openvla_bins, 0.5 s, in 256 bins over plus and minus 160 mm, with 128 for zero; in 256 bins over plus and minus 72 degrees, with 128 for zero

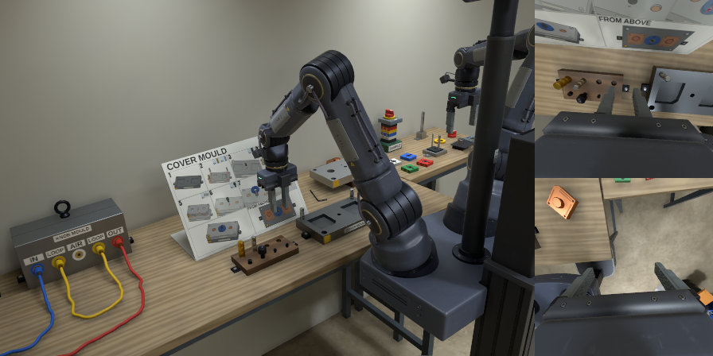R 651 -176 1480, 7 91 41, 84 -28 47, 110. L 36 82 1305, 8 91 41, 83 -28 48, 32. Base. Camera 732, -7 -91 -41

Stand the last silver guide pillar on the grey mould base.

128 128 128 128 128 128 255 76 170 88 128 128 128 73 128 128 128
